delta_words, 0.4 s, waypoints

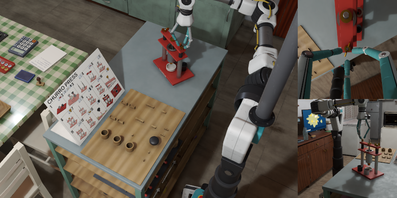R 175 1178 1297, 0 100 0, 100 0 -3, 28, tips 0 -21 200, 17 10 200, -18 10 199. Base. Camera 1461, 0 78 62, 100 0 0

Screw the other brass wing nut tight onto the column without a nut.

R right 5 up 1 away 9 ccw 62 open 1i500500500m500500500 B500500500
